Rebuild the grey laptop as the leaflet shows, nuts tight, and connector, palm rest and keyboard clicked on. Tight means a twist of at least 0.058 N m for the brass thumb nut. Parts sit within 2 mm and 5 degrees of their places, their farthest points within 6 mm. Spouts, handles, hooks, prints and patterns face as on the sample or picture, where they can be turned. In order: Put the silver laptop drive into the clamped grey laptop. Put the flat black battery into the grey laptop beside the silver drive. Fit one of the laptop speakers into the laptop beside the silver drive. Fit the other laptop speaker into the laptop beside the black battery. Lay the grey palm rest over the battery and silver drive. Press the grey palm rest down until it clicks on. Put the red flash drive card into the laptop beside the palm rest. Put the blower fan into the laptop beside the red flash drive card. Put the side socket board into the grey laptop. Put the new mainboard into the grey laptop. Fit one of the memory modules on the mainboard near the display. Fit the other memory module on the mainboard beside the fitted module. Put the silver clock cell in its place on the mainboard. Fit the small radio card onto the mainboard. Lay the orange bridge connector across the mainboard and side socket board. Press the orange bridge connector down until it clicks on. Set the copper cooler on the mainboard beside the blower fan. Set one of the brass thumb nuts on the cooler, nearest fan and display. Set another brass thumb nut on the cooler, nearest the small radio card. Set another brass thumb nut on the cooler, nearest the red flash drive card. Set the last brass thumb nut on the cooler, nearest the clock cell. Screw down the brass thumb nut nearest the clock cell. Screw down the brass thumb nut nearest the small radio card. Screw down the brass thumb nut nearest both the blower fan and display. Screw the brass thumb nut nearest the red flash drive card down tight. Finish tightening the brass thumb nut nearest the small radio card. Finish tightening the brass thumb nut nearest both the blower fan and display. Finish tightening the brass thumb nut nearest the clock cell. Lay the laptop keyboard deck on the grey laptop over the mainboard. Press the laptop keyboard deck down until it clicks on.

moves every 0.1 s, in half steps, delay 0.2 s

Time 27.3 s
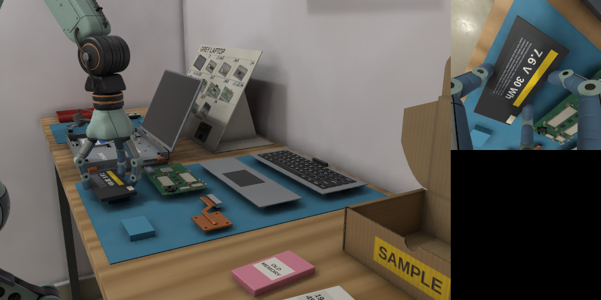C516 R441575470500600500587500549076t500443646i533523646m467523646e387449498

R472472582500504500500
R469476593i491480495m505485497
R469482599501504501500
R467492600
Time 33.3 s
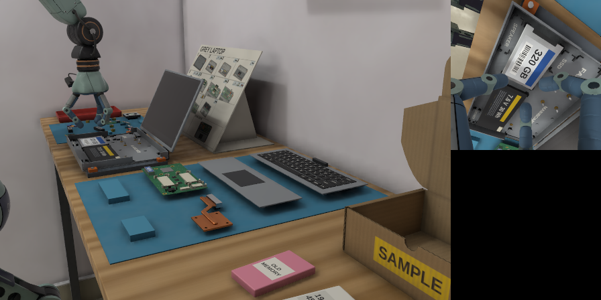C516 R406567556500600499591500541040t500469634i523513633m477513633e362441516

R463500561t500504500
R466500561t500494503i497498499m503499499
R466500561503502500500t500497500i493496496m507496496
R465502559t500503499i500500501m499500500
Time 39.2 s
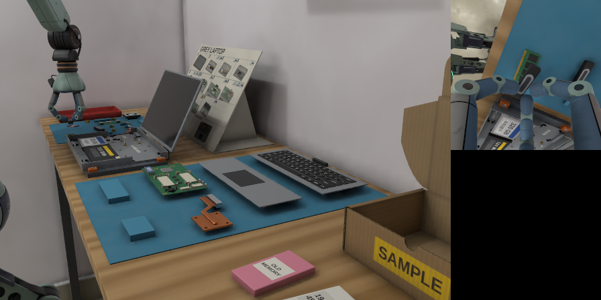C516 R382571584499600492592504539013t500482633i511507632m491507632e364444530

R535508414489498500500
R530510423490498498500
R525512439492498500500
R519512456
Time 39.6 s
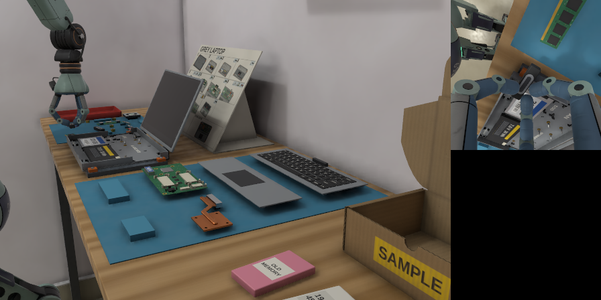C516 R390571565499599486591506540013t500482633i511507632m491507632e364442523

R513510472
R506508489
R502504496
hold
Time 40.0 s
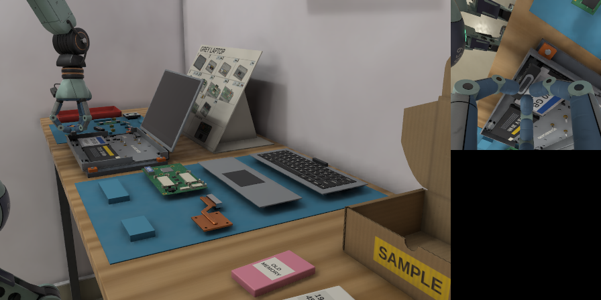C516 R393573556499599483591507541013t500482633i511507632m491507632e365442522

R500500500499500499500
hold
hold
R499502501500500503500
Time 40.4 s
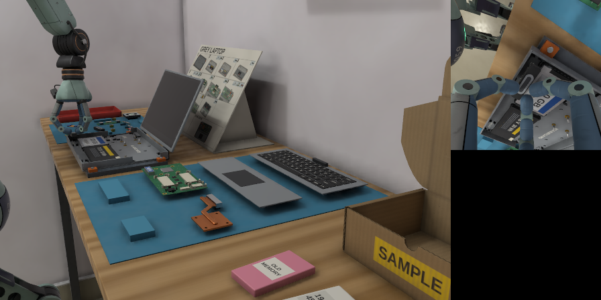C516 R393574556500598483591507541013t500482633i511507632m491507632e365442522

R499504501
R499508501501498501500
R497510500501498501500
R497508500500500503500
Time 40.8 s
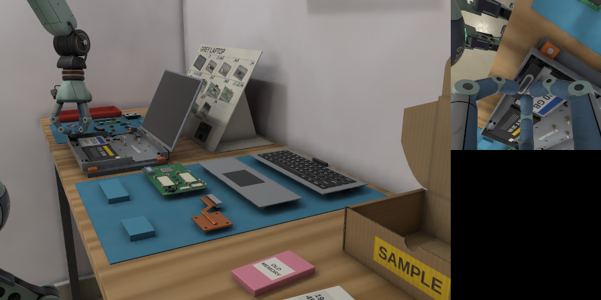C516 R393575556499598483591508541013t500482633i511507632m491507632e366443523

R499506501500500503500
hold
hold
hold
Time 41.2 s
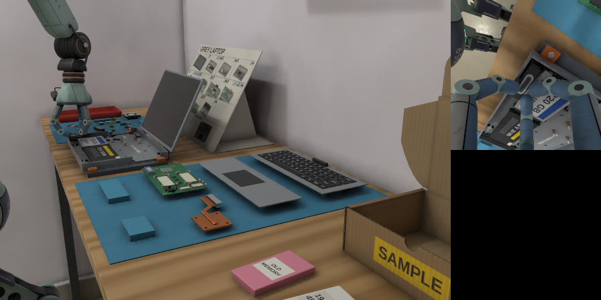C516 R393576556497598483590510542013t500482633i511507632m491507632e367443524

R500502497
hold
R500504500
R500504500
R500504500
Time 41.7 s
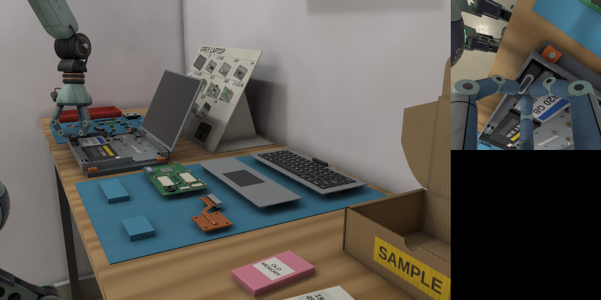C516 R393577556497599483590510542013t500482633i511507632m491507632e367443525

Rm499498500
Rt500501500i500499500m500499500
Rt500499500i501501500m499501500
Rt500496500i503502500m497502500
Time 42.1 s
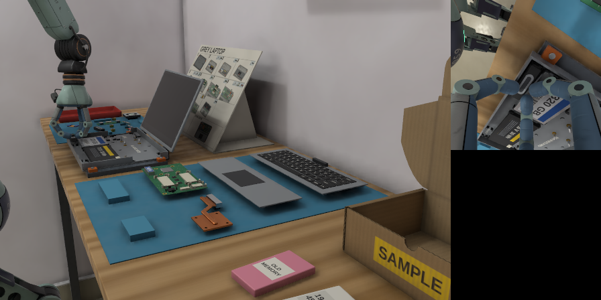C516 R393577556497599483590510542013t500482633i511507632m491507632e367444525

Rt500494500i505503500m495503500
Rt500497499i507503500m492504500
hold
hold
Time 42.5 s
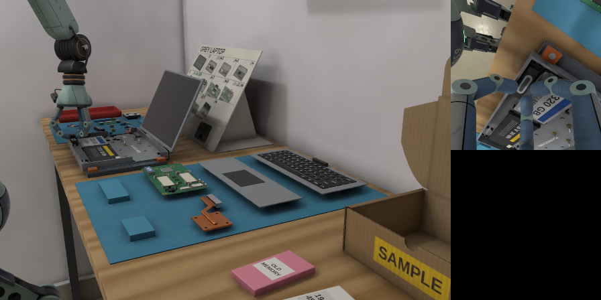C516 R393577556497599483590510542021t500477633i515509632m487509632e367444525

Rt500501500m497500500
R500494500
R500488500
R500484500
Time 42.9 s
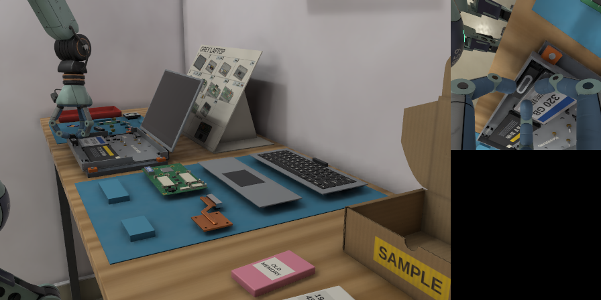C516 R393577556497598483590510542028t500477632i519511632m481511632e367443525

R500482500
R500488500
R500494500
hold
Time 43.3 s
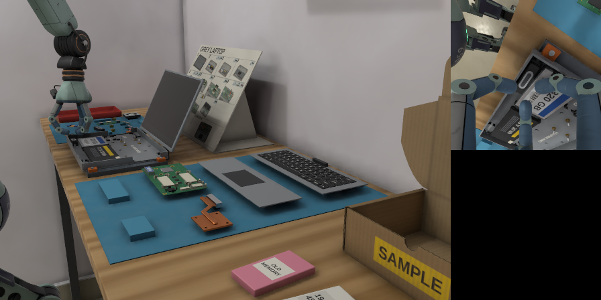C516 R393574556498599483590509542028t500478633i519511632m481511632e365442522

hold
R500496500503500500500
R500492500506500500500
R499490499511500498500
